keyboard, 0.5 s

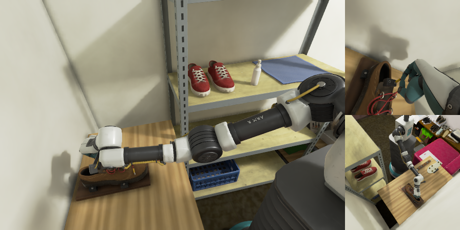R -359 578 473, -12 95 30, -97 -18 18, 0, tips 18 39 106, 19 52 107, 6 45 64, -10 42 58, -22 42 52. Base. Camera 734, -4 62 78, 100 6 0

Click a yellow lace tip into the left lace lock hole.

> d2 f7 w1
